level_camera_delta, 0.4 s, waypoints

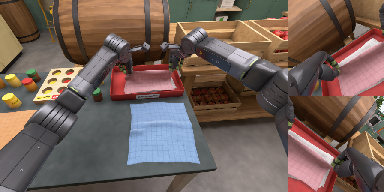R 144 430 587, -3 100 0, -15 0 99, 0, tips 14 44 122, 23 51 126, 5 46 125, -13 47 122, -28 49 109. L -66 435 563, 10 99 1, 8 0 -100, 6, tips 15 -41 124, 20 -54 124, 4 -69 126, -12 -51 120, -28 -62 109. Base. Head -3 42. Camera 512, 0 73 68, 100 0 0

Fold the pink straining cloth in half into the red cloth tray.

R500502509t505524487i496480490m500493496r500500500l500501500 L499503510500500500494t502492498i500509496m500503499r500499500l500500500 B500500500
